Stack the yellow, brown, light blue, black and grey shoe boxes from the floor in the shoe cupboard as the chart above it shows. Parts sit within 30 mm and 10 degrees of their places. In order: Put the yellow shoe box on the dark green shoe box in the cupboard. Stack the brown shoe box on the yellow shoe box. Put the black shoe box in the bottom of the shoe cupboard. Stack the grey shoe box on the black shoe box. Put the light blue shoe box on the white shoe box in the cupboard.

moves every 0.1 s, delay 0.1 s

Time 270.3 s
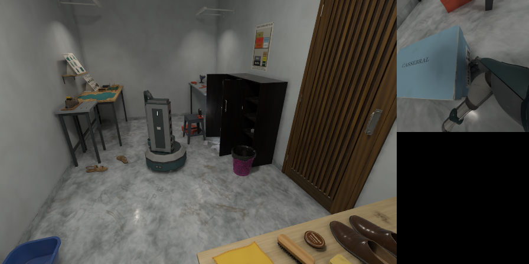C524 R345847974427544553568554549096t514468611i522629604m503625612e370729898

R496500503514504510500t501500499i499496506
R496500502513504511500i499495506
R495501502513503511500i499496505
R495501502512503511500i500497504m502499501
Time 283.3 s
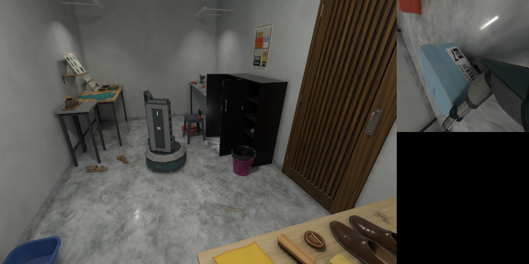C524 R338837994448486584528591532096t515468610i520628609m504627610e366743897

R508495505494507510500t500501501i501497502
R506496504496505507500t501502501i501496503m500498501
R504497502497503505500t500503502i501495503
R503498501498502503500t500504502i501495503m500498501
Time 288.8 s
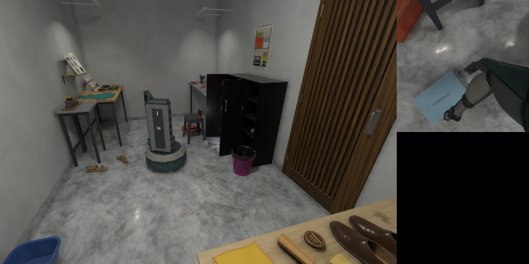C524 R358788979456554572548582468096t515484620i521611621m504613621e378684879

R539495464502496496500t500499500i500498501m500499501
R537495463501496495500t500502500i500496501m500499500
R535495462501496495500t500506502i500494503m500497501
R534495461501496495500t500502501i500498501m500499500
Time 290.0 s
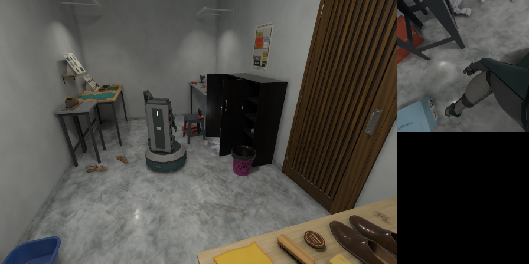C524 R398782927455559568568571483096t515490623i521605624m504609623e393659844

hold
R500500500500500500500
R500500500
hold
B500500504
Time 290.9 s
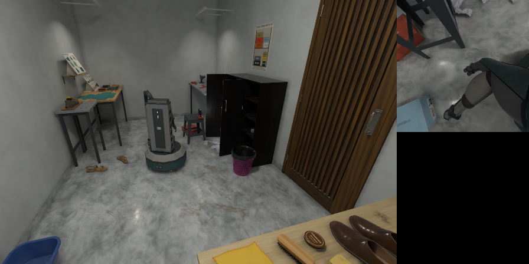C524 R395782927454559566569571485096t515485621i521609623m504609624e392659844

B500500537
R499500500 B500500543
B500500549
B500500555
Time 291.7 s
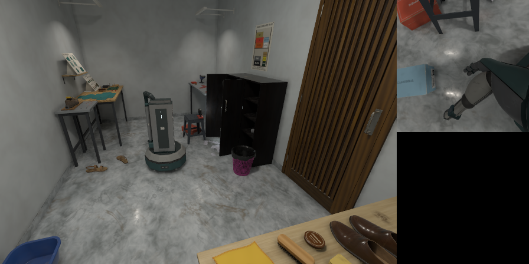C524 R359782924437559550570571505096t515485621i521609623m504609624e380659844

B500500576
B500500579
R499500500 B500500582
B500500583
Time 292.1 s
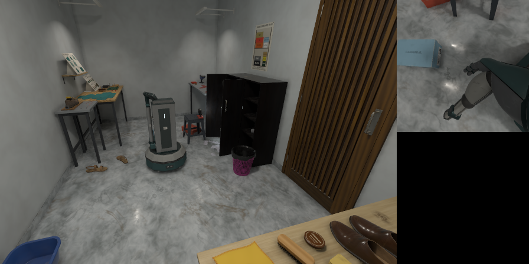C524 R332782915427559535567571521096t515485621i521609623m504609624e370659841

B500500584
B500500585
B500500586
B500500585
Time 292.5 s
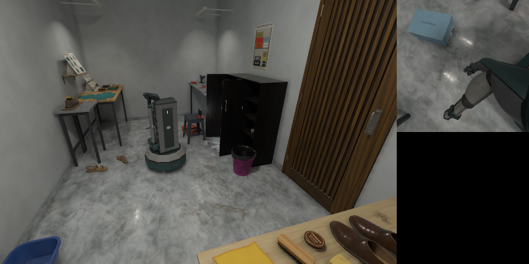C524 R305782897421559515560571537096t515485621i521609623m504609624e360659836

B500500584
B500500582
B500500581
B500500578
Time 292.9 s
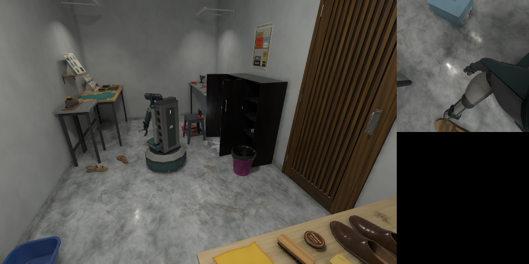C524 R283782874419559495549571551096t515485621i521609623m504609624e352659828

B500500574
B500500571
B500500567
B500500562
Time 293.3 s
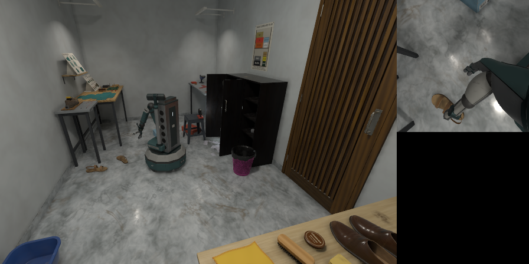C524 R269782848423559477536571561096t515485621i521609623m504609624e347659819

B500500557
R500500500 B500500552
B500500546
B500500540
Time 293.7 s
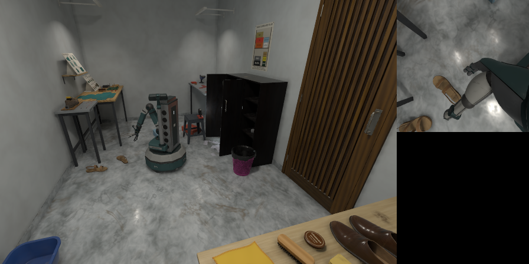C524 R263782827428559464525571566096t515485621i521609623m504609624e344659812

B500500534
R500500501 B500500527
B500500520
B500500514
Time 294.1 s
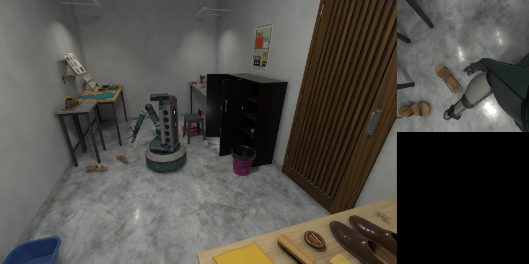C524 R260782814432559456518571568096t515485621i521609623m504609624e343659808

B500500507
B502500498
B506500487
R500500500 B512500475
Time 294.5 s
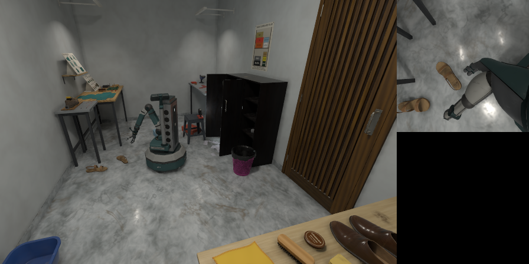C524 R260782811433559455516571569096t515485621i521609623m504609624e342659807

R501500501 B518499462
B523499451
B527499443
B531498435
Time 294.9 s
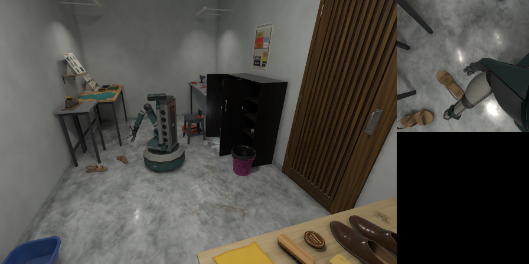C524 R255782826429559462523571567096t515485621i521609623m504609624e337659813

R500500501 B535498427
B537497425
B537497424
B537497424
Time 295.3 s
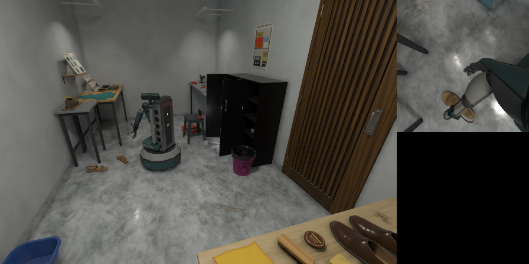C524 R249782857422559478537571561096t515485621i521609623m504609624e326659827

B536497427
B533498432
B530498440
B526498447
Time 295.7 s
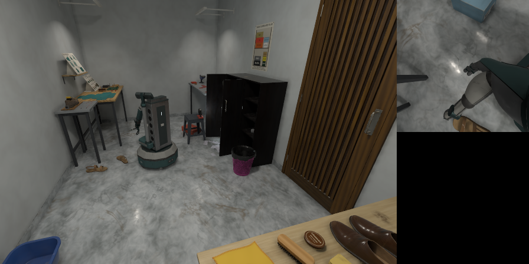C524 R251782891420559496549571551096t515485621i521609623m504609624e319659844

B521499456
B516499468
R500500500 B510499479
R499500500
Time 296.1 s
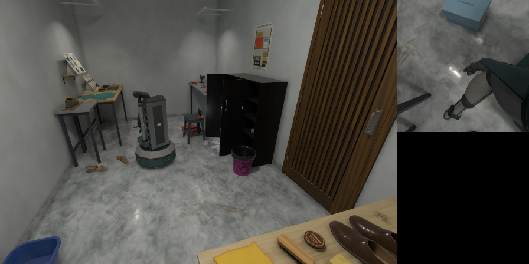C524 R255782911420559507556571544096t515485621i521609623m504609624e316659855

R499499499
hold
hold
hold
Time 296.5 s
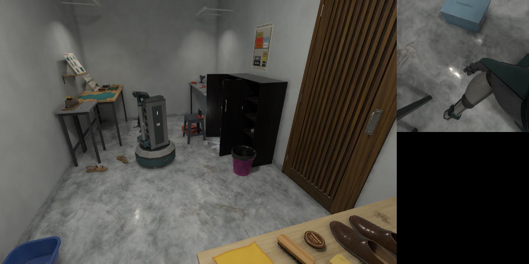C524 R255782912420559508556571543096t515485621i521609623m504609624e316659856

R516500515500506500500t500501500i500498500m500499500 B500500500
R533500529500511500500t500506502i500495502m500497501
R541500533500514500500t500502501i500498501m500499500
R543500533500514500500t500510503i500494502m500496501
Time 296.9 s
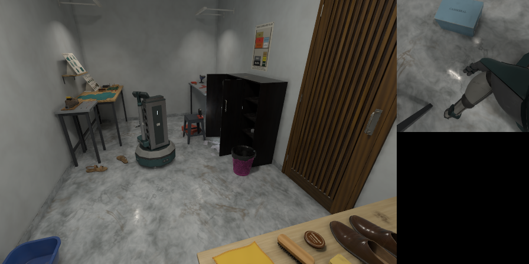C524 R264782920421559516560571537096t515488622i521606624m504608624e318659858

R546500531500514500500t500500501i500501500m500500501
R548500529500514500500t500508502i500494502m500495502
R550500527500514500500t500496499i500502499m500500501
R552500525500514500500t500497499i500501500
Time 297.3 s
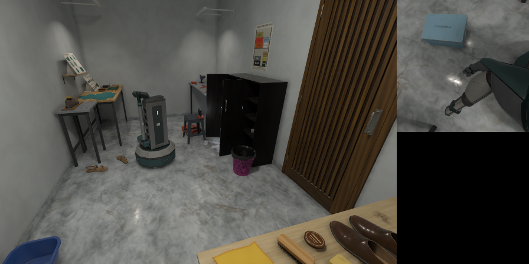C524 R282782933426559532566571524095t515493624i521602625m504605626e323659861

R553500522500514500500m500501499
R554501519500514500500t500499500m500499499
R555501516500515500500
R555503515500514500500i500499500m500499500
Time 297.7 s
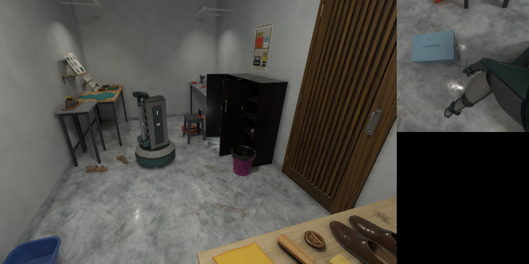C524 R304782942434559546570571509096t515489623i521605624m504605625e328659863

R554508516501513499500t500501500
R551514517501512499500t500499500i500499501
R545524520501511500500t500505501i500497501m500498500
R537532524501508500500t500501500i500499500m500499500
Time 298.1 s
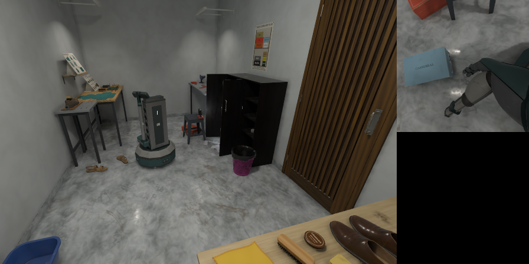C524 R324786949444559558571571497096t515489623i521604625m504604625e334661869

R525539527501505499500
R516542529502502499500
R509545530t500499500
R504544529502499499500
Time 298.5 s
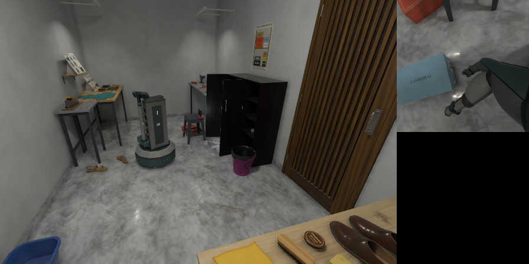C524 R333803962448558562571570494096t515491624i521599626m504603625e337672888

R502540526
R502533522501499499500
R502524515
R501515509501500500500
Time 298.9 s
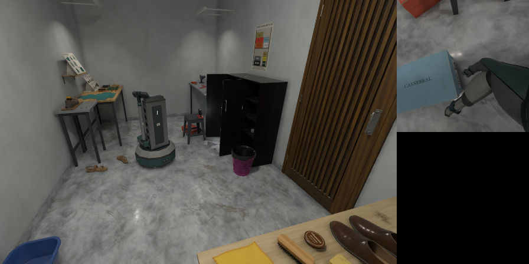C524 R333819972447558562572569496096t515490624i521599626m504603625e338687903

R501507505
R501503503
hold
R500501500
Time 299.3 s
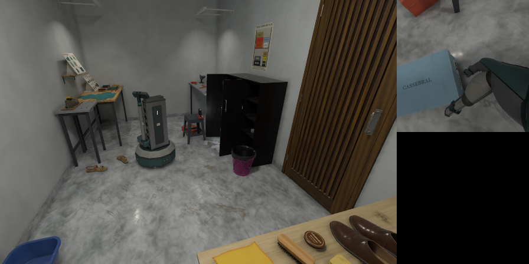C524 R333822974447558562572570497096t515490624i521599626m504603625e338691906

hold
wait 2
R500514504500499499500
R499527508501498499500
R498532510501498499500
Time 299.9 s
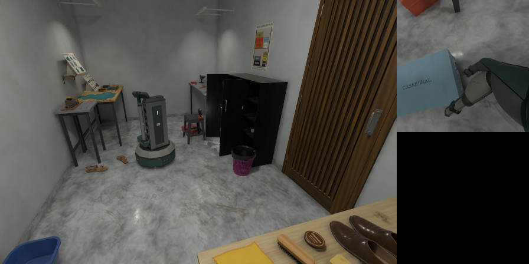C524 R333824975447558562572569497096t515490624i521599626m504603625e338694907

R498529510
R497528509500499500500
R497525507500499500500
R499523503
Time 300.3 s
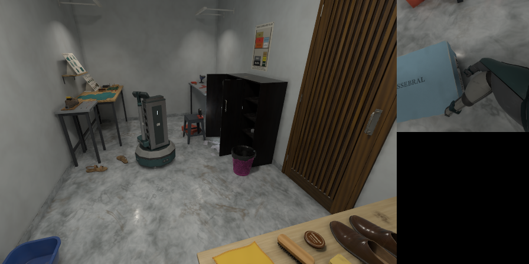C524 R332837979446558561573569499096t515490624i521599626m504603625e337706914

R502520498
R504517494
R506515492t496506502
R506512493499500500500t493511504
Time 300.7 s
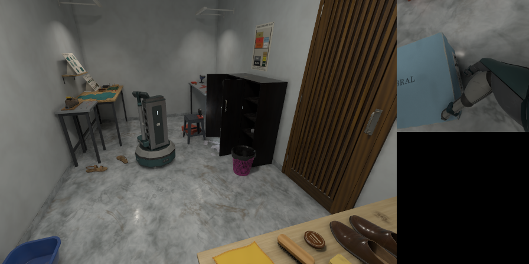C524 R331845979446557562573569500096t521481621i521599626m504603625e337713916

R505509495t490516505
R504506496499500499500t489520507
R504505496t487523507
R504504496499499499500t483526507
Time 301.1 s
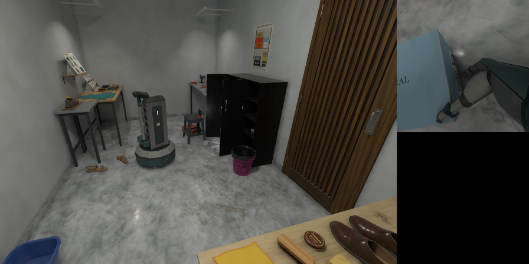C524 R331847978446556563572570499096t527477619i521599626m504603625e336715917

R504505496t481527507
R505506495t482528507
R506507495t484518505m500499500
R506507495497498498500t486519505m500501500
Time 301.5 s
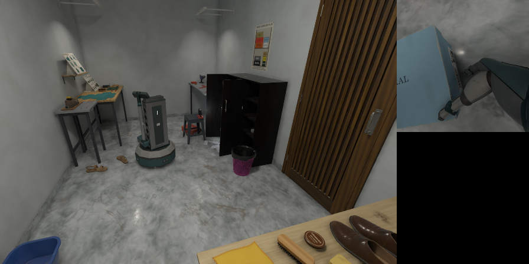C524 R328846977446555563571571499096t525481620i521599626m504603625e335714917

R506507496497496497500t484518505i500507498m500504500
R507506498498494496500t482521505
R507505499498493495500t480521504i500509496m500505498
R506506500498492495500t479521504
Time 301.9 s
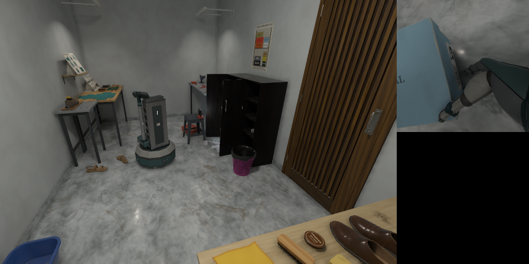C524 R326846976444557560572570501096t523479620i521604625m504606625e334713916

R505507500498492495500t481521502i500506496m500505497
R505507499498492495500t482519501i501507496m500504498
R506508500498491494500t483519501i501507496m500504498
R507510501498490494500t481512499i501509495m500505498
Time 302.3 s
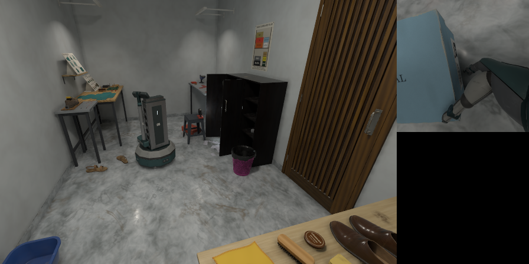C524 R323845977441560555574566508096t516481620i521607624m504611622e332713916

R508510501498490493500t485511499i500507496
R508510502498490493500t489507498i500509493m500505496
R508509502499490494500t494506499m500504497
R509508501499493495500t496506500
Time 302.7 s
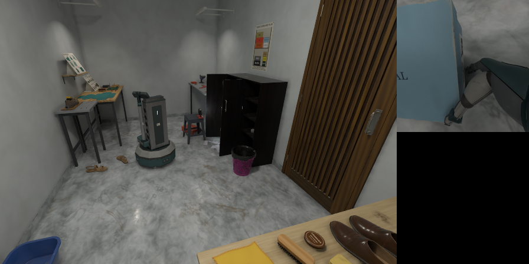C524 R320846978439564546577562517096t511478617i521614621m504617619e331714916

Rt499505499i500503498
Rt500503499
Rt500502498
Rt496501498
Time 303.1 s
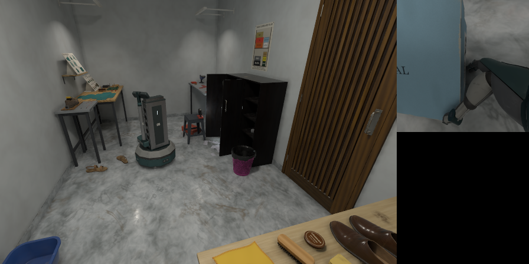C524 R319847977438566542578559521096t516479616i521619616m504619617e331714916

Rt495500498m500501499
R513507503504501499500t495496495i500504496m500505496
R512508505511502500500t496495494i500502498m500502498
R511509506516502501500t499493491i500507495m500506495
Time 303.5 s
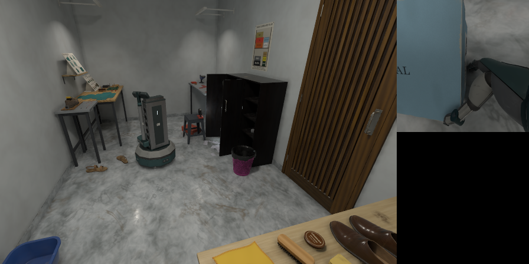C524 R320847978438565544578559523096t512477615i521620615m504621616e331714917

R509510506518502501500t502494492
R509511505519503502500t504495492i500504497
R509513503518504503500t506496493
R509513503518505504500t507497494
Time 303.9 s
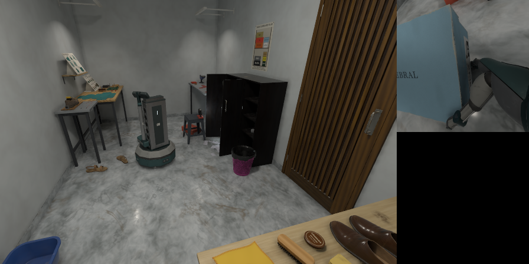C524 R319845981437550560576556533096t508475614i521627610m504627611e331720918

R508514504519505505500t508500496
R508514506519505506500t510500496
R509512507519505507500t507502496
R508508506519505507500
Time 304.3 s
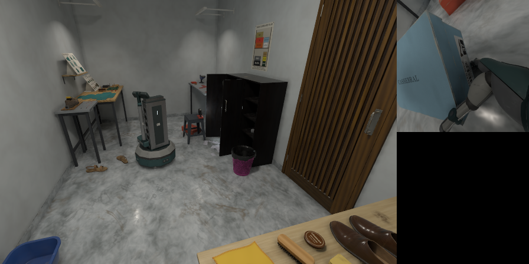C524 R319846983438528573573556541096t520464607i521627610m504627611e330730920

R506507505518504508500t495510503i500501499m500501499
R505505505513504508500t492510503
R506503506506504508500t489509503i500502498m500502498
R507500506501504507500t488507502i500501499
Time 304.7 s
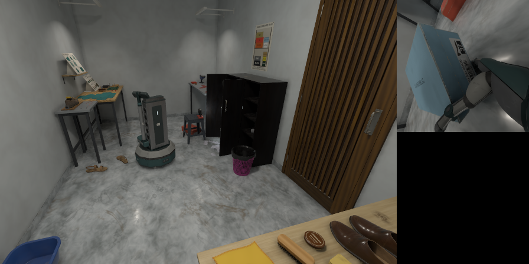C524 R319845985440501580567557548096t525466607i521628609m504628610e329743920

R507498506500504507500t488506501
R507497506499504508500t490505500
R508497505499504509500t492503499
R509496505499505509500t494502499
